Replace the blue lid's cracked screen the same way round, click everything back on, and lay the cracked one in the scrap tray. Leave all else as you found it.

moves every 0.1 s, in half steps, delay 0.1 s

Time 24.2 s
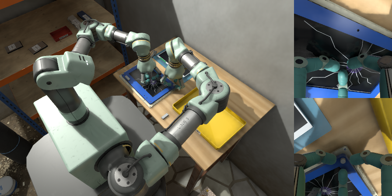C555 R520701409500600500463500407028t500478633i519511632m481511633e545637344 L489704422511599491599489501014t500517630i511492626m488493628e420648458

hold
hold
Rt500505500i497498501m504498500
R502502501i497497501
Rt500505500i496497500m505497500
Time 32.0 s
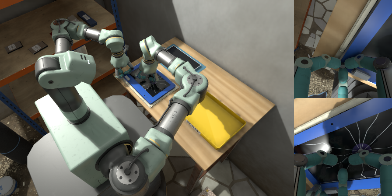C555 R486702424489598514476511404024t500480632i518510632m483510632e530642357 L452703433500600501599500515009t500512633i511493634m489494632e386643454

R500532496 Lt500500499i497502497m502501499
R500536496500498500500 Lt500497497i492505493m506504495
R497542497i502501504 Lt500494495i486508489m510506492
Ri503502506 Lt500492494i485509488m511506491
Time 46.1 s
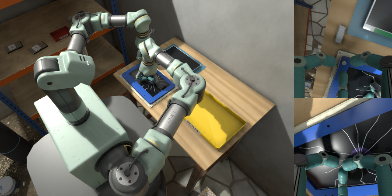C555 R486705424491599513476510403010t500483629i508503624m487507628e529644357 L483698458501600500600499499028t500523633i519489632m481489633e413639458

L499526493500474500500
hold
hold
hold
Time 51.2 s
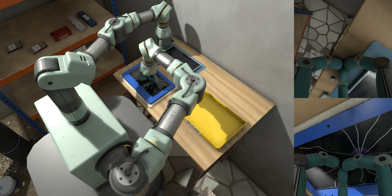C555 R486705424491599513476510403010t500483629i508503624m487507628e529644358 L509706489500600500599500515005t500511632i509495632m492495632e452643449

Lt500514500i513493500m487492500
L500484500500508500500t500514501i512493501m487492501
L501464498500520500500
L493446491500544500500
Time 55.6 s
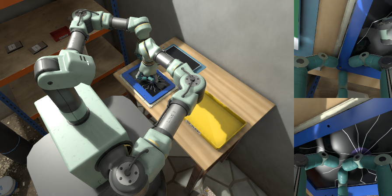C555 R486705424491599513476510403010t500484629i508503624m487507628e529644357 L482703455498600502492502400023t500520633i516491633m483490634e414635458

L501484498
L501484498t500491494i490506492m513509490
hold
Lt500490494i489507492m514510489
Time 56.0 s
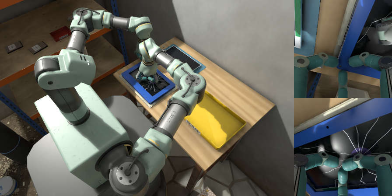C555 R486705424491599513476510403010t500483629i508503624m487507628e529643357 L482701455497600505492505400023t500520633i516491633m483490634e415634458

Li488507491m514511488
Lt500489493i487507491m515511487
Li487507490
Rt500497503 Lt500488493i486508490m516512486
R500520496t500495504i510508509m495504505 L501502498t500488492i485508489m517513485
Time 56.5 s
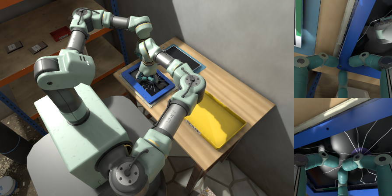C555 R486705424491599513476510403010t500483629i508503624m487507628e529644357 L482701455496600505492504400022t500520633i516491633m483490634e415633458

R499502497t500490505i515510509m490506505 L501508498500502500500t500487492
R499486497t500486504i519512509m486508505 L501510498t500487491i484509488m518513484
R499472497t500486504i519513508m486508504 L501510498t500486491i484509487m518514483
R500470496t500489502i518512506m488507502 L500506496i483510486m519515482
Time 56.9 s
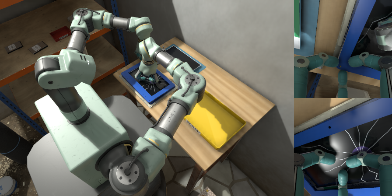C555 R486704424491599512477510403024t500476632i514507628m481511631e529643358 L482702455496600505492504400022t500520632i516491633m483490634e415634458

Rt500496500i514509504m495503500 L500502496t500486491m520515481
Ri505503501m499501500 Li482511485
Rt500501499i499499500 Lt500485491i481511484m521516480
R499496497i496498499 Lt500485490m521516479
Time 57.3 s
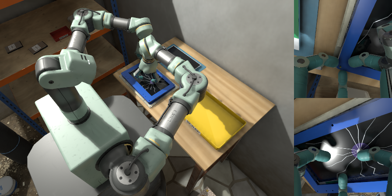C555 R486700424490599513476510403052t500467633i531518633m472516633e530641357 L482703455496600505491504400022t500520632i516491633m483490634e415634458

Ri497498499 Lt500484490i480512483m522517478
Li480512482
Lt500485491i481511484m522515480
R506492490501488498500 Lt500493496i491506493m511508492
R514486478500474496500 L499500497t500501500i501500500m500500501
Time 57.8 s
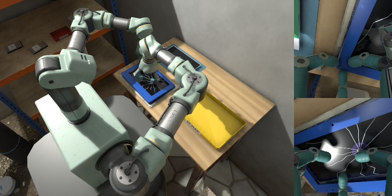C555 R486700424489599513476510403048t500468632i528516633m472516633e530641357 L482703455496600505491504400022t500520632i516491633m483490634e415634458

R528484458497454492500 Lt500502500i502499500m499499500
R541488439496440490500 L500498496t500503500i503498500m497498500
R551494424496430488500e548476462 L488486488500482500500t500505500i504497500m496498500
R555498415495426487500e553482455 L470470479497456497500t500510500i509494500m490495499
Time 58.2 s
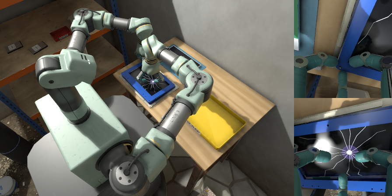C555 R490699418491599509500510400048t500468632i528516632m472516633e533638354 L482703455496600505491504400026t500522632i518490633m482489634e415634458

R558500413495424487500e552480452 L439466459496426494500t500509501i510494500m491495499
R556498413495424487500 L410474441494408493500
R552500418494428489500 L391490429494402493500m497499499
R548500427496436490500 L390498426494406493500t500501500
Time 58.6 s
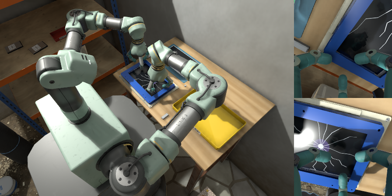C555 R499699405495600504540506409048t500468632i528516632m472516633e542634347 L473699449498600501528502404047t500532633i527484633m473484633e407634458

R536498446497454492500 L415500443496428494500
R522498468 L450500464
hold
R502500494498496499500 L496498494497494501500
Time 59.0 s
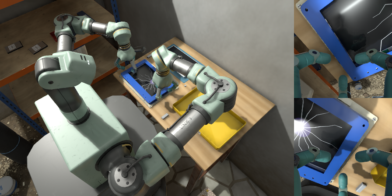C555 R505699397499600502562502421048t500468632i528516632m472516633e548630340 L460699441501600499561499421048t500532633i528484633m473484632e392638456

hold
hold
hold
hold
hold
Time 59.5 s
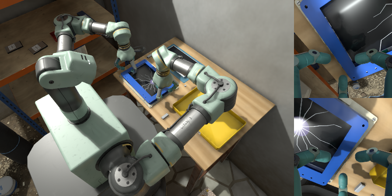C555 R505699397499600501562502422048t500468632i528516632m472516633e548630340 L460699441501600498562498422048t500532633i528484633m473484632e391638456

L498496495
hold
hold
hold
hold
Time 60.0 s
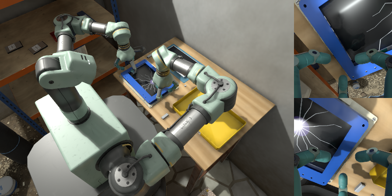C555 R505699397499600501562502422048t500468632i528516632m472516633e548630340 L460699440501600498562498422048t500532633i528484633m473484632e391638456

R493500495500502500500 L496502498501502498500
R487504495 L492506499
R487510495 L492512499
R491514496500502500500 L494514498
R497512497
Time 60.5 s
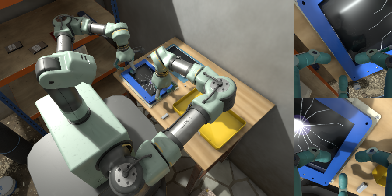C555 R503700396499600501562501421048t500468632i528516632m472516633e547630341 L459701440501600498561498421048t500532633i528484633m473484632e390638455

hold
L499500497
hold
hold
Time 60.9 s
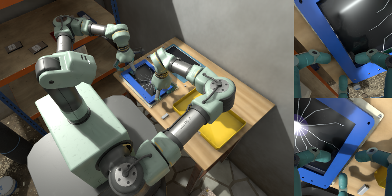C555 R503702396499600501561501421048t500468632i528516632m472516633e547632341 L459702440502600498561498421048t500532633i528484633m473484632e389639455

hold
Rt500503500i496498500m504498500 Lt500496500i496502500m503502501
Rt500511500i489494500m510494500 Lt500488500i490506500m510506501
Rm510494500 Lt500489500m510506500
Ri491495500m506496500 Lt500494500i495503500m505503500
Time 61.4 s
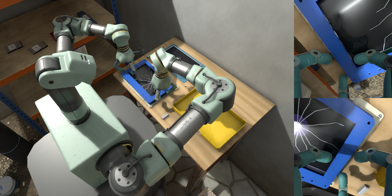C555 R503702396499600501561501421041t500471633i525514633m475514633e547632341 L459702440502600498561498421041t500528633i525486633m475486633e389639455

Rt500499500m505497500 Lt500501499i495503499m505503499
Rt500503498i497497497m504497497 Lt500497497i495503496m505503496
hold
R499494497t500506498i496497497m504497497 L501494498t500496498i497503497m504503497
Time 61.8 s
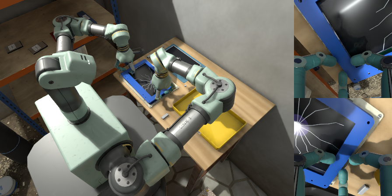C555 R503701396499600501561501421027t500476633i517511633m482511633e547632341 L459702440502600498561498421028t500524632i518489633m482489633e389639455

R499490497m504496497 L501490498t500496499i498503499m502503499
R499484497t500506498i495495497m505495497 L501484498
R500482496t500506497i494495496m506494496 L499482497i499503499
R500480496 L500478496
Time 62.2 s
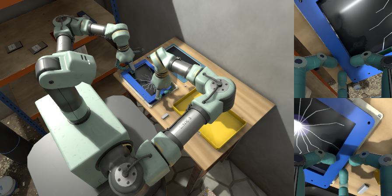C555 R503701396499600501561502421026t500477633i516511632m483511632e547631341 L459701440502600498561498421025t500523632i516489632m484489632e389639455

R500480496t500508496i494494495m507493495 L500478496
R499484497i493494494m508494494 L499482497
hold
Rt500509495i492493493m508493493 Lt500496498i500504499m500504499
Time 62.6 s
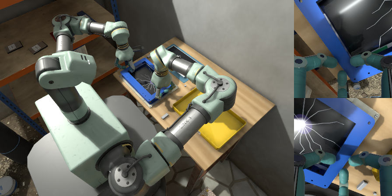C555 R503698396499600501561502421025t500477632i515511632m484511632e547629341 L459698440502600498561498421025t500523632i516489632m484489632e389638455

Ri492492493m508492493
Rt500510495i491492492m509492492
Ri491491492m509491492
R516492494t500511495i490491492m509491492 L516492494
R543482490t500511494i490490491m510490491 L543482490
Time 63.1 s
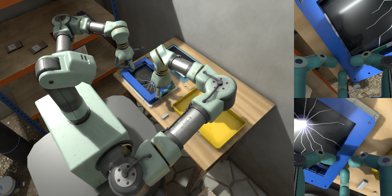C555 R503698396499600501561502421023t500477632i514512631m487512632e547629341 L459698440502600498561498421025t500524632i516489632m484489632e389638455

R583478483t500512494 L580476484
R620482476i490490490m511490490 L618480477
R644490471t500513493i489489490m511489490 L642486472
R656496469i489489489m511489489 L654494469t500494497m499504499
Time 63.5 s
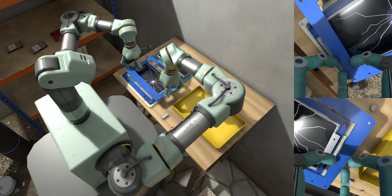C555 R516695394499600501561502421022t500478632i513512631m488512631e551627335 L471695438502600498561498421025t500524632i516490632m484490632e400636457

R659498471501498498500i489489490m510489490 L658496468
R658498468t500512494i490490491 L658498468
R658498468i491490491m508490491 L658496470
R658498468t500511495i492490492m508490492 L658496468503498499500
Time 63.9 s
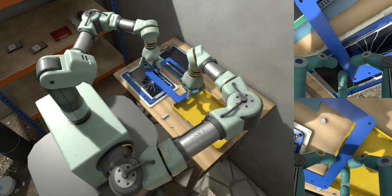C555 R540695390498600502562502421021t500478632i512512631m488512631e559626323 L496695434501600498561498421025t500524632i516490632m484490632e425635457

R660498469500500500500t500510495i493491492m507491492 L658496468
R660498469i493491493m507491493 L660496469t500496498i498502498m502502498
R660498469i494491493m506491493 L659496471
R658498470 L659496471
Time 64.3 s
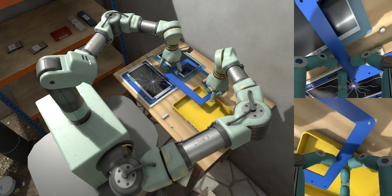C555 R566695386498600502562503421021t500478632i512512631m488512631e562626315 L521695430501600499562498422025t500524632i516490632m484489632e449635450

R655498471t500509496 L655498471
R648498473i494492494m506492494 L648498473
R632508475m505492494 L632506475
R599534481i495492494 L599532481503500499500
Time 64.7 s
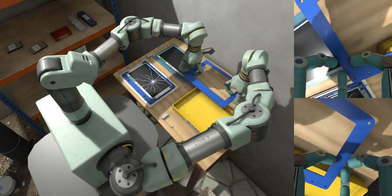C555 R590695382497600502562503421021t500478632i512512631m488512631e562628315 L545695425501600499562499422025t500524632i516489632m484489632e472634436

R564558486 L564556487
R531564493 L530564495
R510552496 L509552499
L499530502
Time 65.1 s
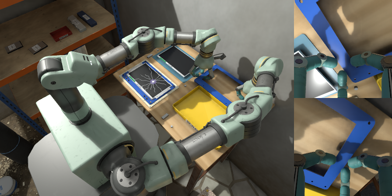C555 R601704380497600502562503422021t500478632i512512631m488512631e561635321 L557703423500600499562499422025t500524632i516489632m484489632e485639422

L496512500
R495502496501500498500
hold
hold
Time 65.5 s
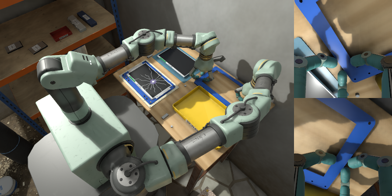C555 R601706380498600503562503422021t500478632i512512631m488512631e561637321 L557706423501600500562499422025t500524632i516489632m484489632e485641421

hold
Rt500508496i495494494m505494494
Rt500504499i498497498m502497498 L496500498t500498499i499501499m501501499
R497502497t500499500i501500500m499500500 Lt500501500i501500500m499500500
Rt500498500i502501500m498501500 Lt500502500i502499500m498499500
Rt500496500i503502500m497502500 Lt500503500i503498500m497498500
Rt500495500i504503500m496503500 L496498498t500505500i504497500m496497500
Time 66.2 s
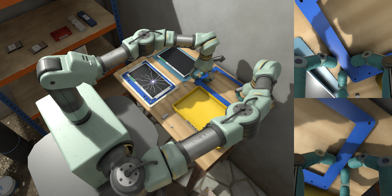C555 R602706380498600503562503422023t500477631i513512631m487512631e561638321 L557706423501600500562499422027t500525632i517489632m483489632e485641421

Rt500490502i511505501m489505501 Lt500509501i509495500m491495500
R494492500t500492503i512504501m488504501 L496494498t500506501i509496501m491496501
R494472500500502500500t500496501i510502501m490502501 L494478498
R487448501500506500500i506500501m494500501 L491460501
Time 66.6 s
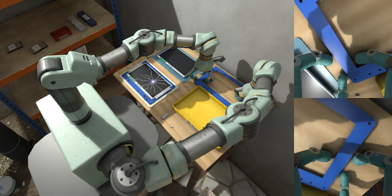C555 R602707380498600502562503422044t500467634i523517632m477517632e561638321 L557706423501600500562499422045t500533633i525485632m475485632e485641421

R456436512501516503500t500501499 L470444505t500499499
R418438526500526504500 L445438512498500499500t500499500
R376456542502532505500m499500500 L409450521
R351474551502534505500 L384470528e401490597
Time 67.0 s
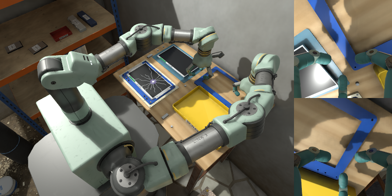C555 R595698382497600503555504417047t500468633i527516633m473516633e561632319 L553699424501600500562499422047t500532633i527484633m473484632e482637425

R337488558502534505500 L365486533498500499500
R333494558501536507500e491508522 L360496535
R333498558501536507500e485512537 L358498534498500499500
R333498558503536508500 L359498532
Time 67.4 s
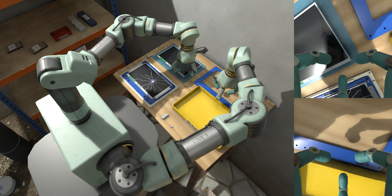C555 R571696391495600505538506408048t500468633i527516633m473516633e561629318 L533696429502600499562498422047t500532633i527484633m473484632e464635441

R333498558503536508500 L359498532497500501500
R333496558503536508500 L361496533
R334498556501536507500 L361498533497500501500
R335498557501534507500 L361498531498500499500
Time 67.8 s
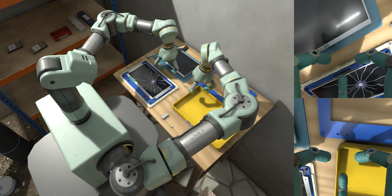C555 R545696401493599507520508402048t500468633i527516633m473516633e558631325 L511696435502600498562497422047t500532633i527484633m473484632e444635452

R335498557502534505500 L361498531
R335498557504534506500 L361496531498500499500
R335496557504536506500 L361496531
R335496557503536508500 L364500530
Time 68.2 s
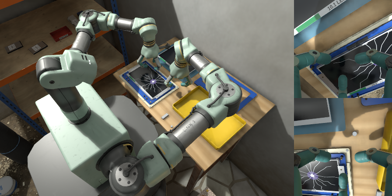C555 R519696410492599510502510400048t500468633i527516633m473516633e550632337 L489696440503600497562496422047t500532633i527484633m473484632e422636457

R336498555501536507500 L379514525
R346500553501532507500 L400532521498500499500
R384516539502526505500 L436542514
R430528523503518503500 L465544505
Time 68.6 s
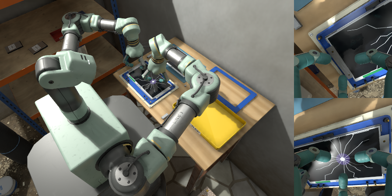C555 R494697420490599512483510402048t500468633i527516633m473516633e538634351 L471699445504600497562495422047t500532633i527484633m473484632e401637457

R469530507 L489530500
R491518501502506501500
hold
hold
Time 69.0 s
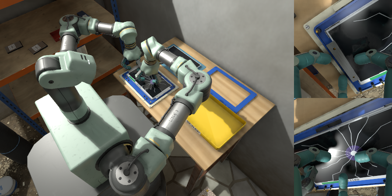C555 R488701422490599514476511403048t500468633i527516633m473516633e533638355 L468704445504600496562494422047t500531632i527484633m473484632e396640457

hold
hold
Rt500508500i493495500m507495500 Lt500493501i493504500m507505500
Rt500512500i490494500m510494500 Lt500489501i490506500m510506500
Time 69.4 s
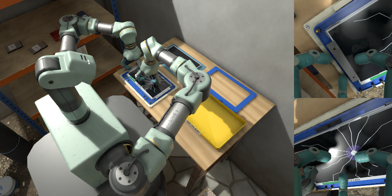C555 R488701422490599514476511404047t500468633i527516633m473516633e532638355 L468704445504600496562494422047t500531632i527484633m473484633e396640457

R500498496t500510500 Li490506500m510506500
Ri495497500m505497500 Lt500489501i490506500m510506500
Rt500500499i497498498m502498498 Li495503500m504503500
Rt500506495i490494493m510494493 Lt500497501i495503500m505503500
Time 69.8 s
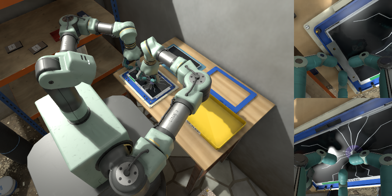C555 R488701422490599514476511404026t500479633i518510633m482511633e532638355 L468704445504600496562494422021t500518632i516490633m484490633e396640457

Rt500500499i497498499m503498499 Lt500501499i495504497m505504497
Rt500505497i491495495m509495495 Lt500494494i486509489m514509489
Rt500498503i505503504m495503504 Lt500487489i479513480m521513480
Rm495503503 Lt500484488i480513480m520513480
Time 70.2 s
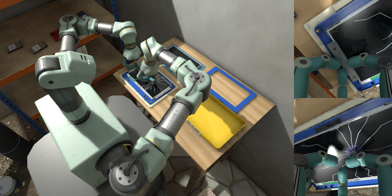C555 R488701422490599514476511404013t500482630i511506629m489506629e532638355 L468704446504600496562494422013t500518631i510493631m489493630e396640457

R498502499 Lt500484490i481513483m519513483
R497512501e496522505 Lt500486492i484511486m516511486
R494524504e491530507 Lt500488494i487510489m513510489
R493532506499498502500e487534510 Lt500491495i491508492m509508492
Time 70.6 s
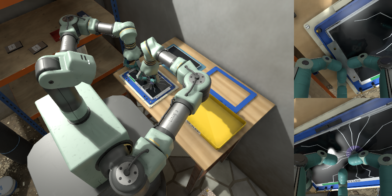C555 R487702422490599514476511404023t500480633i517510633m483510632e532639355 L468704446504600496562495422010t500517631i508493630m492493630e396640457

R492534508 Lt500494497i494506495m506506495
R491540507 Lt500496498i497504497m503504497
R491542507i504502505 L501498498t500499499i500503499m500503499
Ri505502506 L501496498
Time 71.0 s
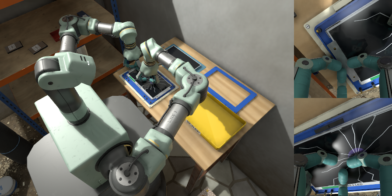C555 R487704423490599513476510403020t500481632i513508628m484510631e531641356 L468704446504600496562495422010t500517631i508493631m492493631e396640457

R495540502i507503508m498500503 L501492498
Rt500498502i508504509 L501488498
Rt500498503i509505510 L501484498
Rt500497503i510505511m496501505 L501482498
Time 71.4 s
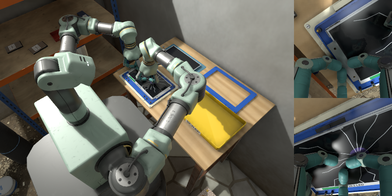C555 R487704423491599512477510403018t500481631i513507627m485510630e529641357 L468703445504600496562495422010t500518631i508493631m492493631e397640457

Ri511506511 L501482498
Rt500497503i512507512m495501505 L503482499
Rt500497504i513508513m494501506 L502484501
Ri514508513
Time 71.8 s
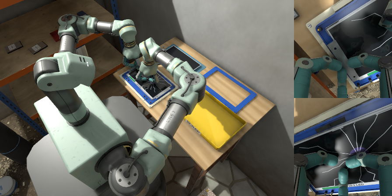C555 R486704423491599512477510403018t500481631i513507628m485509631e529641357 L468701445504600496562495422010t500518631i508493631m492493631e396639457

Rt500496504i515509514m494502506
Ri516510514m493502506
Ri517510514
Ri518510514m493503506
Ri519510514
Ri519511514m493504506
Ri520511514 L499500502
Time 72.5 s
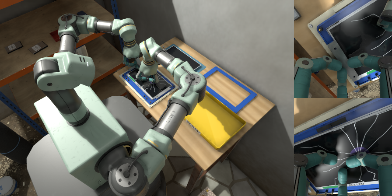C555 R486704424490599513477510403020t500480633i513508629m484509632e529641357 L468700445504600496562495422010t500518631i508493631m492493631e397639457

Ri521511513m492504505 L500502504
Ri521512513m492505505
Ri522512513
hold
Rt500497502i522512513
Ri523512513m494504505
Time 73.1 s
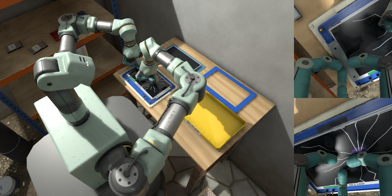C555 R486703424490599513477510403023t500479633i514508630m481510632e529641357 L468700446504600496562495422010t500518631i508493631m492493631e396639457

Ri523513513
R499544497i523513513
Ri523513513m495504505
Rt500498501i524513513
R502528494t500492501i530517511m489507505
R509484484500494500500t500490501i533519511m487508505
R524446462499490497500t500490501i534519511m486509505 L506494492
R550440426500484496500t500496500i533519510m488508504 L518478466
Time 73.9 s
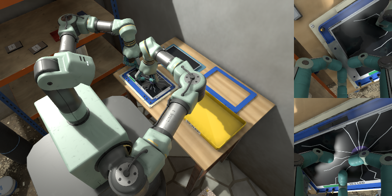C555 R486703424490599512478509403039t500471634i521512632m475514635e529641357 L468701446504600496562494422010t500518631i508493631m492493631e396639457

R571452391500482496500t500502499i523513504m501500498 L537466431
R583470368499482497500t500504499i492496497m506496496 L559468390
R588482361497482497500i479488494m508495496 L575480362
R590488362497482497500i478487493 L585492347499500502500
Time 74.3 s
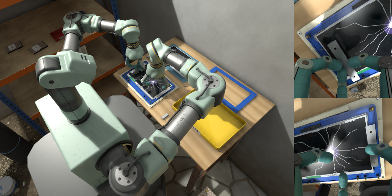C555 R497696408492599511487509401056t500472633i542524639m473516634e542634347 L474697436504600496562495422010t500518631i508493631m492493631e402637458

R589490364495482496500i486492495 L589498342
R590492362495482496500 L588500340
R588490361495482496500t500500501 L589498338
R589490359496482494500 L589498338
